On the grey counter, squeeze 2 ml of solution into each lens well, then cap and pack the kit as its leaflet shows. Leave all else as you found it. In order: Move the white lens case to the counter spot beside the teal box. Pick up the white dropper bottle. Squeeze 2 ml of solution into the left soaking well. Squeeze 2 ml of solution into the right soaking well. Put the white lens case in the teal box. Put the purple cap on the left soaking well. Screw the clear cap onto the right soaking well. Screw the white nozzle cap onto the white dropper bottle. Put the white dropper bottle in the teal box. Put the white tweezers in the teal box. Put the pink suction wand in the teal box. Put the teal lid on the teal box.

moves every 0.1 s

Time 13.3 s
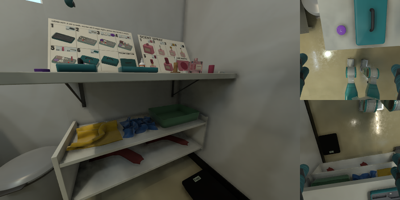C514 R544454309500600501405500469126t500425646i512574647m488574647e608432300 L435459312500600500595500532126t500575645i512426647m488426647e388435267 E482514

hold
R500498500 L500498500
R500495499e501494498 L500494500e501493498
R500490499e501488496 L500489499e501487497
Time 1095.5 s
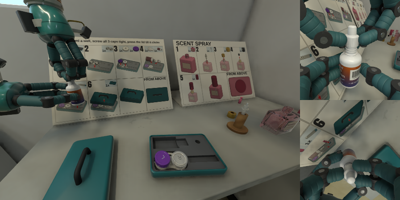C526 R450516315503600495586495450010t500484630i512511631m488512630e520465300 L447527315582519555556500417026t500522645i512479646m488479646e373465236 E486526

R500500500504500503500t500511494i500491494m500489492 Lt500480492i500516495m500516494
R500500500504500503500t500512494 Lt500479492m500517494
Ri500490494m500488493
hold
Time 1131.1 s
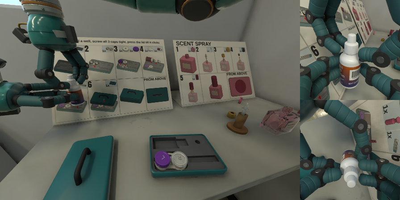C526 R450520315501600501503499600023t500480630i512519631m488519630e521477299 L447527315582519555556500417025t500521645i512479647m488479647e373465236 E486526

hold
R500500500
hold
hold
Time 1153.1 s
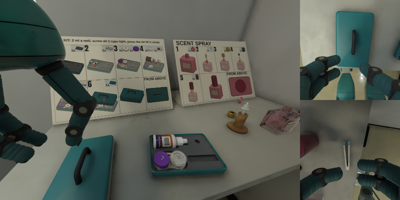C526 R633544301500600500541500409020t500481630i512518631m488518630e634435245 L470525274500600500597500522030t500524646i512477647m488477647e422412259 E486526

R503519505
R502518505
R501515502
R501512500
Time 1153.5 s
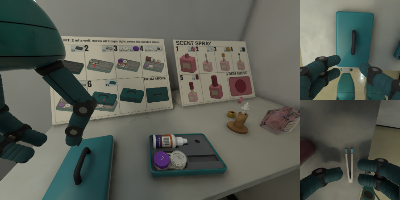C526 R634551302499600500540500408020t500481630i512518631m488518630e635440249 L470525274500600500597500522030t500524646i512477647m488477647e422412259 E486526

R501507500
hold
hold
Rt500505500i500495500m500496501
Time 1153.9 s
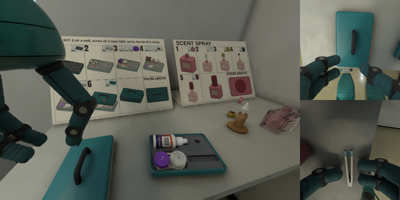C526 R634552302500600500540500408020t500481630i512518631m488518630e635441250 L470525274500600500597500522030t500524646i512477647m488477647e422412259 E486526

hold
Rt500505499i500494499m500495500
Rt500504500i500494500m500494500
Rt500503500i500495500m500494500
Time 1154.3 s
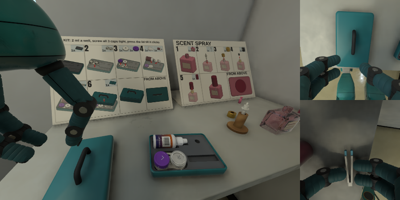C526 R634552302500600500540500408008t500487630i512511631m488512631e635441250 L470525274500600500597500522030t500524646i512477647m488477647e422412259 E486526

Rt500503500i500495500m500495500
Rt500501500i500495500m500494500
Rt500500499i500499499m500499499
Rt500502498i500498498m500498498
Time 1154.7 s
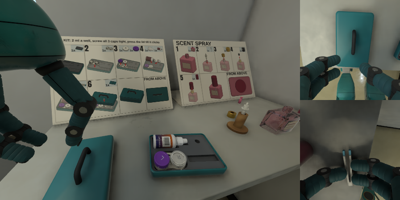C526 R634552302500600500540500408005t500487630i512509631m488509631e635441250 L470525274500600500597500522030t500524646i512477647m488477647e422412259 E486526

Rt500503497
Rt500504498i500497499m500498499
R500501500
Rt500505498m500497499
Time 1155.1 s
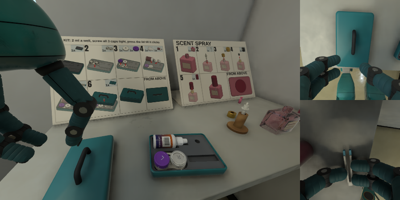C526 R634552302500600500540500408004t500488630i512509631m488509630e635441250 L470525274500600500597500522030t500524646i512477647m488477647e422412259 E486526

Rt500505497i500496498
hold
R500499500
R500489500
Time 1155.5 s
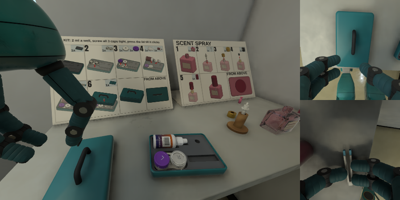C526 R634551302500600500540500408004t500488630i512509631m488509631e635440250 L470525274500600500597500522030t500524646i512477647m488477647e422412259 E486526

R500476500
R500462500
R499453501500499500500
R492452508500491500500
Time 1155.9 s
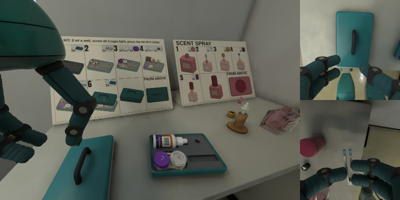C526 R633534303500600500542500409004t500488630i512509631m488509631e634433243 L470525274500600500597500522030t500524646i512477647m488477647e422412259 E486526

R484459516500480500500
R475477523499468500500
R468494528499460500500
R465503530500456501500
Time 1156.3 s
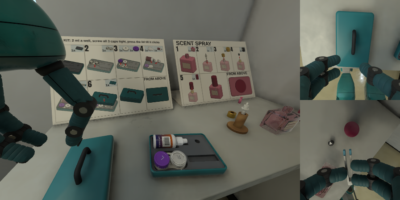C526 R622526313500600500581500441004t500488630i512509631m488509631e634435245 L470525274500600500597500522030t500524646i512477647m488477647e422412259 E486526

R465504527500456501500
R466504524500457500500
R466504522501456500500
R466505520501455500500
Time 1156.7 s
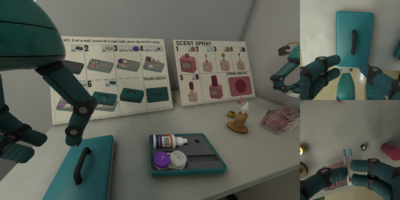C526 R607527323500600500600500502004t500488630i512509631m488509631e634444257 L470525274500600500597500522030t500524646i512477647m488477647e422412259 E486526

R467504518500455500500
R468504516500456500500
R468504514500456501500e492515523
R468504511500456501500e490511522
